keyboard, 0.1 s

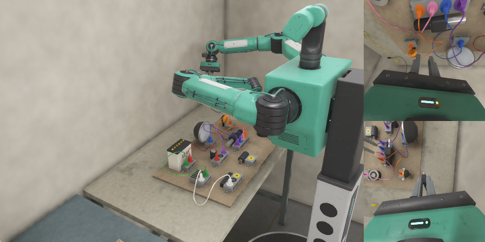R 115 641 1702, -19 86 -47, -93 -1 37, 11. L 239 725 1465, -31 85 42, -81 0 -59, 22. Base. Camera 1740, -3 46 89, 100 6 0

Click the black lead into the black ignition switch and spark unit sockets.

R> d10 r17 w13 i2 q1 l1 x11
